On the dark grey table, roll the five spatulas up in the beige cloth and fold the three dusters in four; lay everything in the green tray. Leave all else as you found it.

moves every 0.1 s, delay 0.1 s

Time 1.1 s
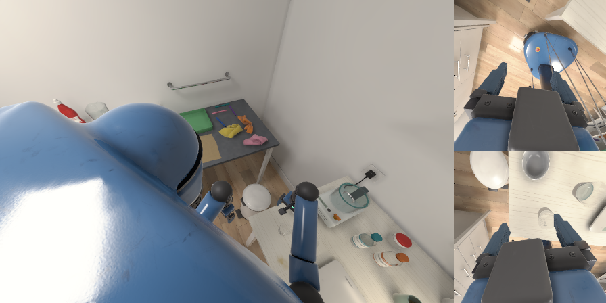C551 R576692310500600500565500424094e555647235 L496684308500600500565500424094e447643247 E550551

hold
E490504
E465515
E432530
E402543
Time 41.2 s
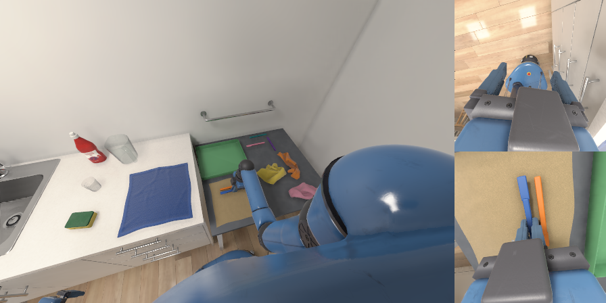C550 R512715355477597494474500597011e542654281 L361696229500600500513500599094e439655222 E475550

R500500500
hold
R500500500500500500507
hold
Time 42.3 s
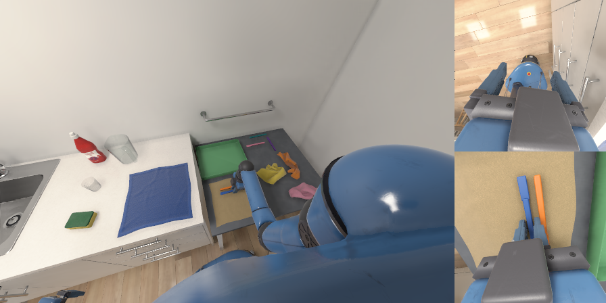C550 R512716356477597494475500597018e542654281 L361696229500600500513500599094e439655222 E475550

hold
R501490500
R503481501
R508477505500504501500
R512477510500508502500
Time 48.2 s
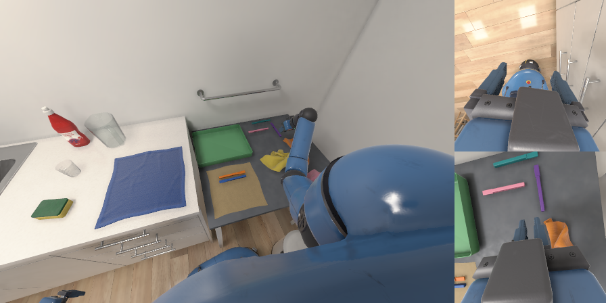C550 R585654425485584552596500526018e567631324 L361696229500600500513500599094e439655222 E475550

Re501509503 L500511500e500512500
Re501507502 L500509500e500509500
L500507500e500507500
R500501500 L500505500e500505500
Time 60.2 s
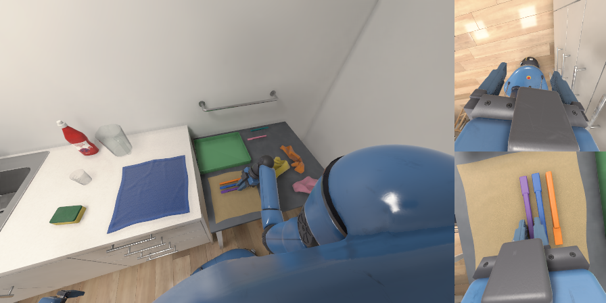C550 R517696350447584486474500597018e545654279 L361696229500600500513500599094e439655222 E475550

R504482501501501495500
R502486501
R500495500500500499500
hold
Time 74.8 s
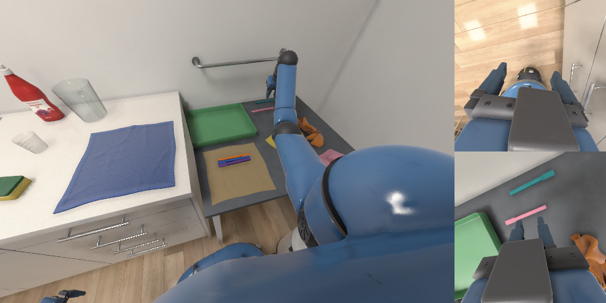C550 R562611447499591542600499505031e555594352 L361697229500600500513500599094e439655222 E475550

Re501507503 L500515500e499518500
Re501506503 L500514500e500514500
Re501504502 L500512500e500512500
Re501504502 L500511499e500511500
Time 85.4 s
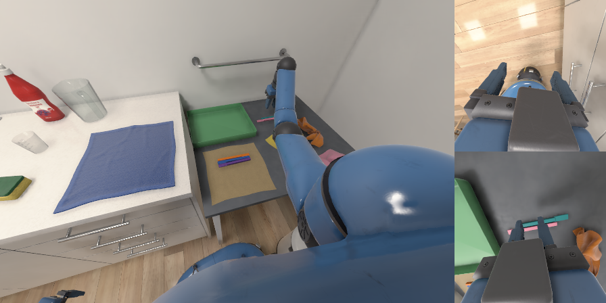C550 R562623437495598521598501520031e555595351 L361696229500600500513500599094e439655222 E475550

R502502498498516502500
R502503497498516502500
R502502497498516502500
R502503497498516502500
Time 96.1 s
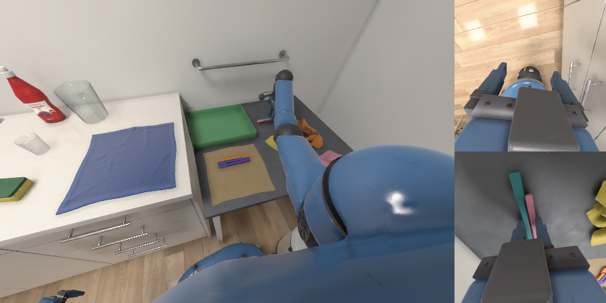C550 R566638431498600505525505403025e556596351 L361696229500600500513500599094e439655222 E475550

R500478500e500480500 L500479500e500480500
R500475500e500479501 L500475500e499480500
R500476500e500479501 L500476500e499480500
R500478500e500480500 L500478500e499480500
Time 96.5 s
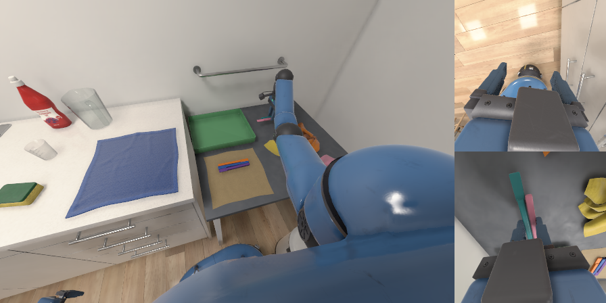C550 R566637431498600505525505403025e556596351 L361695229500600500513500599094e438655222 E475550

R500481499e500481500 L500481500e500480500
R500479500e500480500 L500480500e500480500
R500480500e500480500 L500481500e500480500
R500480500e500480500 L500480500e500480500
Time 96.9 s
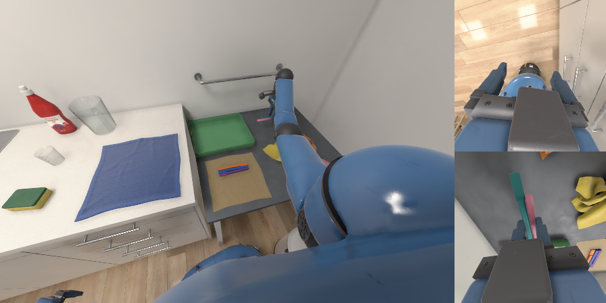C550 R566636431498600505525505403025e556596351 L361694229500600500513500599094e438655222 E475550

R500481499e500481500 L500481499e501480500
R500479500e500480500 L500480499e500480500
R500480500e500480500 L501480500e500480500
R500480500e500481500 L500481500e500480500
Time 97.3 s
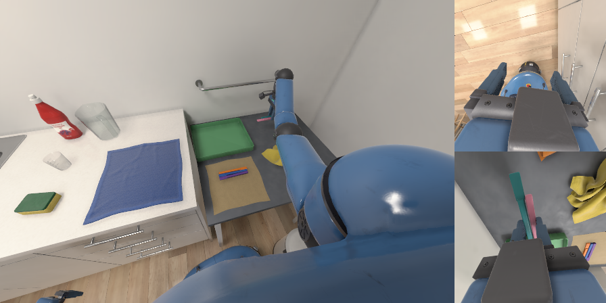C550 R566636431498600505525505403025e556596351 L361694228500600500513500599094e438655222 E475550

R500481500e500481500 L500481500e500480500
R500479500e500480500 L500479500e500480500
R500479500e500480500 L500480500e500480500
R500480500e500481500 L500481500e500480500
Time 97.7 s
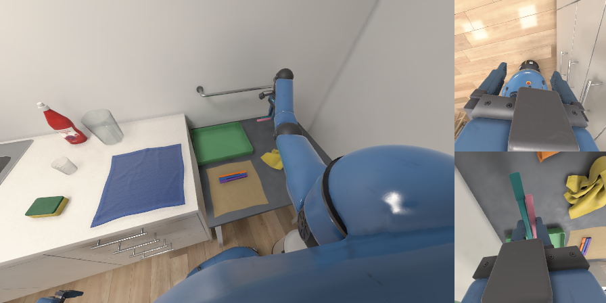C550 R566636431498600505525505403025e556596351 L361694229500600500513500599094e438655222 E475550

R500480499e500481500 L500480500e500480500
R500480499e500481500 L500480500e500480500
R501479500e500480500 L500480500e500480500
R500480500e500480500 L500481499e500480500
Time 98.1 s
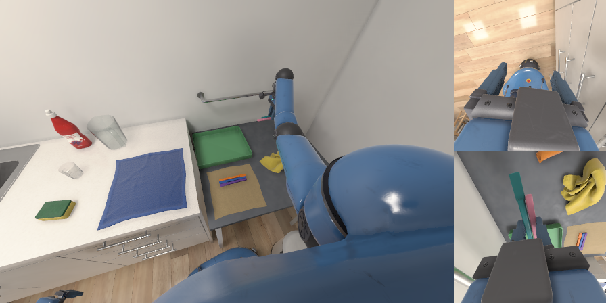C550 R566636431498600505525505403025e556596351 L361694229500600500513500599094e438655222 E475550

R500480500e500480500 L500480499e500480500
R500481500e500481500 L500480500e500480500
R500479500e500480500 L500479500e500480500
R500480500e500481500 L500481500e500480500
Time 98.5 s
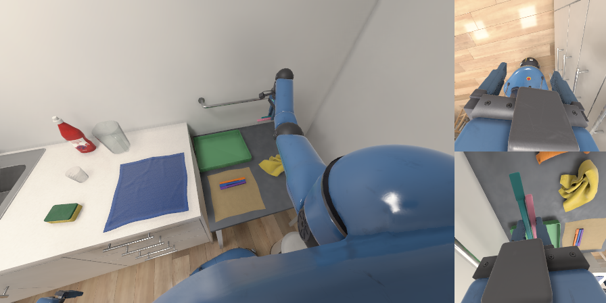C550 R566637431498600505525505403025e556596351 L361694229500600500513500599094e438655222 E475550

R500480500e500481500 L500481500e500480500
R500480499e500481500 L501480500e500480500
R500479499e500480500 L500479500e500480500
R500480500e500480500 L500480500e500480500
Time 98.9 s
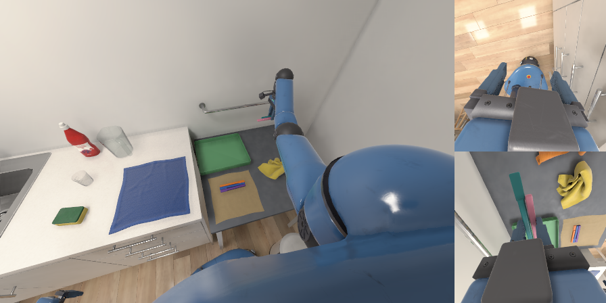C550 R566636431498600505525505403025e556596351 L361694229500600500513500599094e438655222 E475550

R500482500e500481500 L500483500e501480500
R500485500e500482499 L500486499e502480500
R500489500e500487499 L500490499e501485500
R500494500e500493500 L500494500e500492500
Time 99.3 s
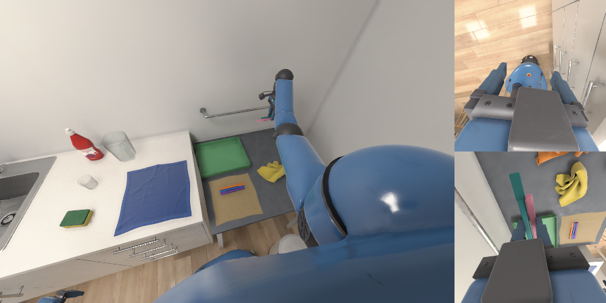C550 R566638431498600505525505403025e556596351 L361696229500600500513500599094e439655222 E475550

L500497500
hold
hold
L500499500
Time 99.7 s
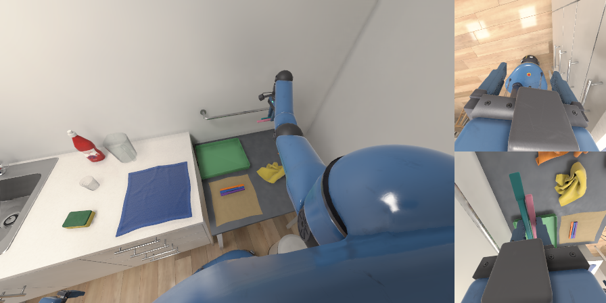C550 R566639431498600505525505403025e556596351 L361696228500600500513500599094e439655222 E475550

hold
hold
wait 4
R495505494501500500500
R489512489502500500500
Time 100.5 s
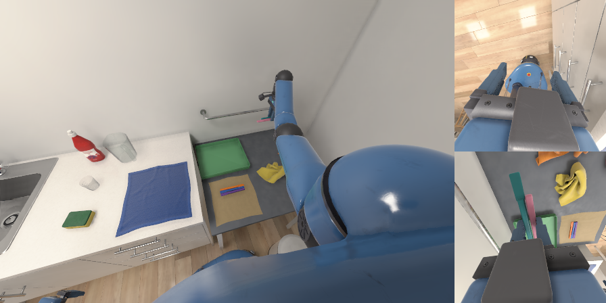C550 R566638431499600505525506403025e556596351 L361696229500600500513500599094e439655222 E475550

R483520483502500500500
R478524479503500501500
R476528477503500501500
R476528477503500501500
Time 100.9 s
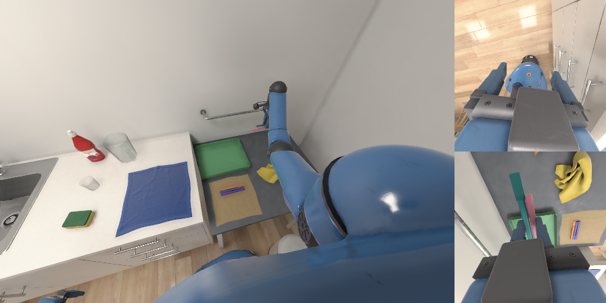C550 R558648423498600510525510404025e552612343 L361696229500600500513500599094e439655222 E475550

R476527477503500501500
R476527477503500501500
R476527477503500501500
R476527476503499501500
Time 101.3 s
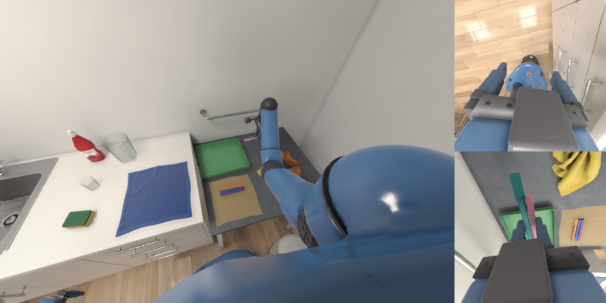C550 R547660413497599515525515404025e547628331 L361696229500600500513500599094e439655222 E475550

R478526473
R479524470499500500500
R480522469
R479522468498500499500
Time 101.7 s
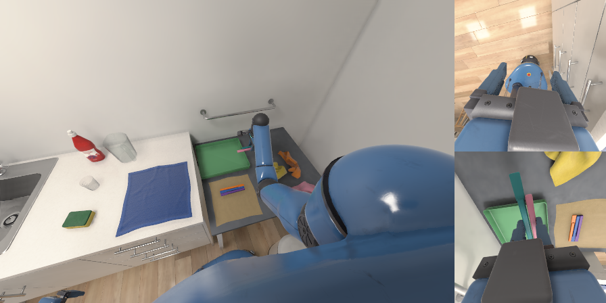C550 R537672401496599516525516405025e543639318 L361696229500600500513500599094e439655222 E475550

R479522468497500499500
R480522469497500500500
R480522469498500500500
R480522468498500500500
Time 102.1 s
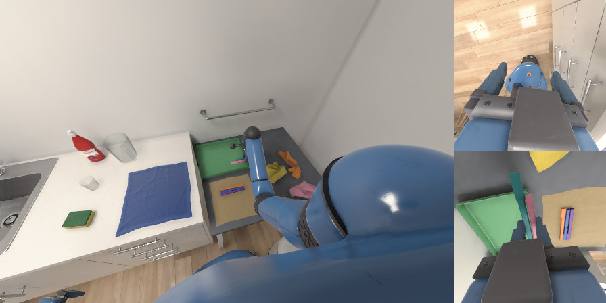C550 R528682387497599513525513404025e540646305 L361696229500600500513500599094e439655222 E475550

R480522468498500500500
R480522468498500500500
R480522468497500499500
R481523468497500499500
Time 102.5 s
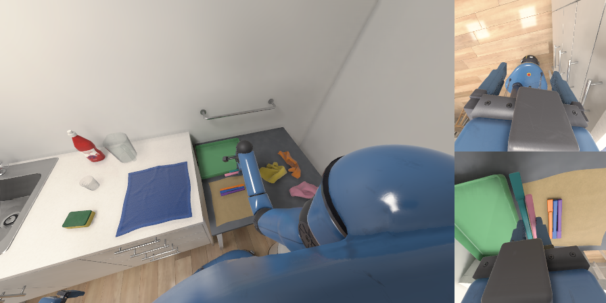C550 R519692373498600510525510404025e539651293 L361696229500600500513500599094e439655222 E475550

R483524467496500499500
R486524468494500499500
R489520474495500499500
R492514482496500499500
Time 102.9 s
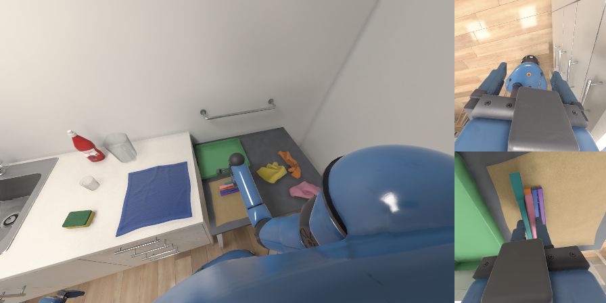C550 R512702359500600503525503403025e539653283 L361696229500600500513500599094e439655222 E475550

R496508490
hold
hold
hold
hold
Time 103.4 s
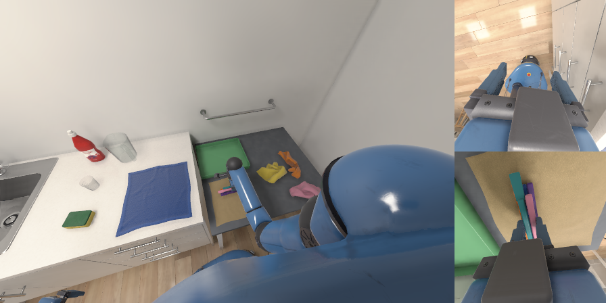C550 R510705355501600500525500403025e539654281 L361696229500600500513500599094e439655222 E475550

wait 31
R500501500
R500503500
R499505500
R499505500500500501500
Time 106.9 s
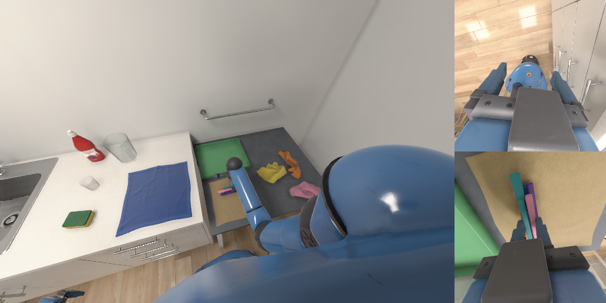C550 R510706355501600500525500403025e539654281 L361696229500600500513500599094e439655222 E475550

R499504500
R500504500
R500504499
R499504499
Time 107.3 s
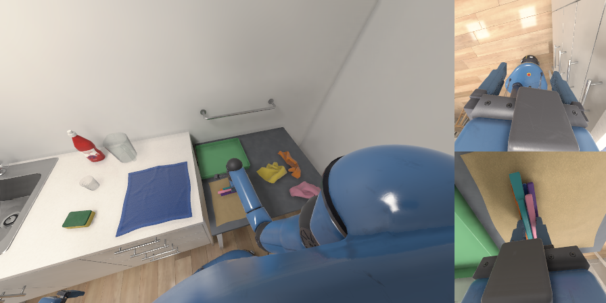C550 R510708355500600500525500403025e539654281 L361696229500600500513500599094e439655222 E475550

R499505500
R499505500
R499504500
R500504500
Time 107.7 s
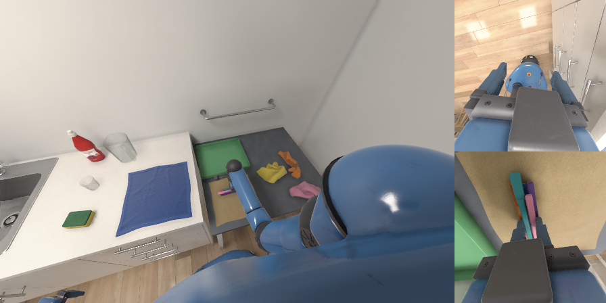C550 R509710355500600500525500403025e539654281 L361696229500600500513500599094e439655222 E475550

R500500500
hold
hold
hold
